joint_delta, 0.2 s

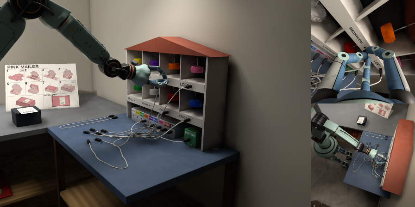R joints 3 22 102 7 -27 55, 707 -50 261, 95 -10 -29, 5 -88 48, 13, tips 0 3 138, 15 9 147, -10 21 145. Torso joints 208. Base. Camera -17 -975 454, 58 78 -24, 80 -59 1

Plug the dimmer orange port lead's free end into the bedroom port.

R500500499500499500509t500527468i499500500m518473484 B500500500
